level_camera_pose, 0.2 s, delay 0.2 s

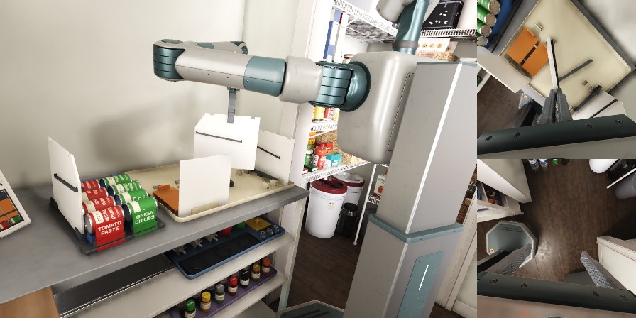R 835 325 1229, 0 100 0, 92 0 39, 128. L -16 167 1085, 0 100 0, -5 0 100, 6. Base. Camera 467, 3 29 96, 100 -10 0
R709581557500600500592500539128 L496542521500600500495500600006 B500500500

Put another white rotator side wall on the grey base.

L471536505500600500436500577000
